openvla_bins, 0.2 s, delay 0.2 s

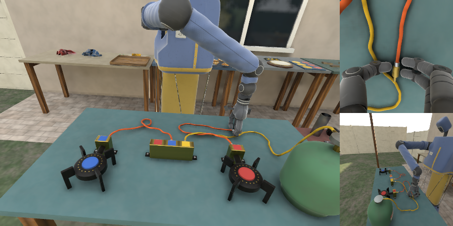R 357 102 972, -5 85 52, 16 -51 85, 20, tips 0 -22 159, 15 21 160, -15 21 160. Base. Camera 575, 4 -86 -51

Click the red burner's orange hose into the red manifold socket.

128 128 128 128 128 128 17 128 129 128 128 126 128 128 128 128 128 128 128
